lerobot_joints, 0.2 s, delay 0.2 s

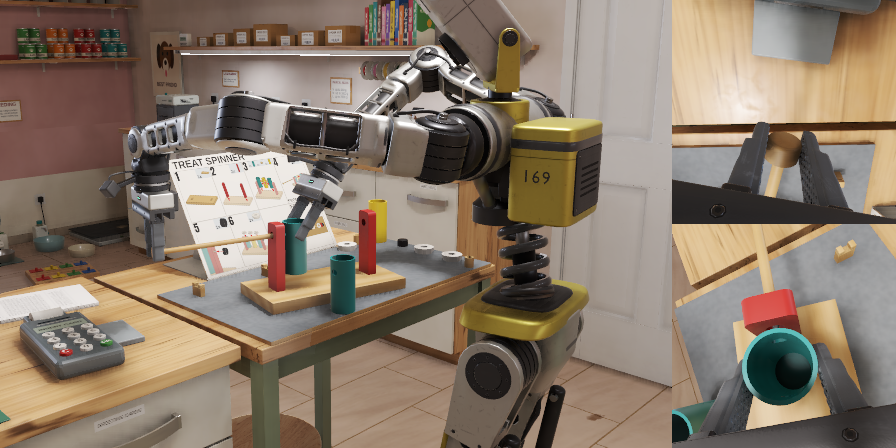R joints 113 12 -126 102 -86 23 24, 448 74 1011, 23 52 -82, 91 -42 -1, 49. L joints 102 39 -118 57 -71 78 -100, 570 344 1011, 1 0 -100, 91 -41 0, 27. Torso joints 475. Base. Camera -492 1272 1390, 56 -80 -23, -82 -57 -1
{"right_j1.pos": 113.3, "right_j2.pos": 12.2, "right_j3.pos": -126.1, "right_j4.pos": 102.1, "right_j5.pos": -85.8, "right_j6.pos": 23.3, "right_j7.pos": 23.6, "right_grip.pos": 45, "left_j1.pos": 102.0, "left_j2.pos": 38.8, "left_j3.pos": -117.6, "left_j4.pos": 57.3, "left_j5.pos": -71.4, "left_j6.pos": 78.3, "left_j7.pos": -100.0, "left_grip.pos": 24, "t1.pos": 474.9, "forward.pos": 0.0, "left.pos": 0.0, "turn_left.pos": 0.0}

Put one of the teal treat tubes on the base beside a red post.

{"right_j1.pos": 113.2, "right_j2.pos": 11.9, "right_j3.pos": -125.6, "right_j4.pos": 101.5, "right_j5.pos": -85.2, "right_j6.pos": 23.8, "right_j7.pos": 23.0, "right_grip.pos": 41, "left_j1.pos": 105.0, "left_j2.pos": 39.1, "left_j3.pos": -120.8, "left_j4.pos": 64.1, "left_j5.pos": -70.2, "left_j6.pos": 76.4, "left_j7.pos": -94.9, "left_grip.pos": 0, "t1.pos": 473.5, "forward.pos": 0.0, "left.pos": 0.0, "turn_left.pos": 0.0}
